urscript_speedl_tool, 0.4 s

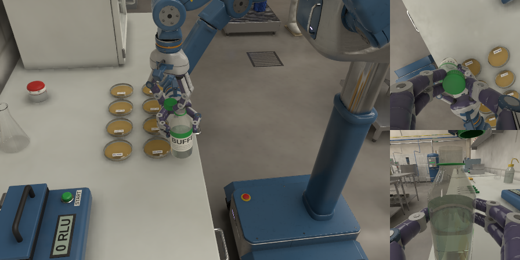R -26 627 746, 13 5 -99, -99 -1 -13, 56, tips 0 -41 145, 12 33 146, -12 32 146. L -49 510 714, 0 100 0, -94 0 34, 26, tips 0 22 145, 12 -20 146, -12 -21 147. Camera 751, 2 64 76, 100 -3 0

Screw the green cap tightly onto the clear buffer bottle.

speedl(in_tool([-0.001, 0.000, 0.000, 0.00, 0.00, 0.00]), a=5) # right
rq_move(171) # right
set_thumb([0.000, 0.000, 0.000]) # right
set_index([0.000, 0.000, 0.000]) # right
set_middle([0.000, 0.000, 0.000]) # right
speedl(in_tool([-0.059, -0.027, 0.001, 0.01, 0.00, 0.03]), a=5) # left
rq_move(233) # left
set_thumb([0.000, 0.000, 0.000]) # left
set_index([0.000, 0.000, 0.000]) # left
set_middle([0.000, 0.000, 0.000]) # left
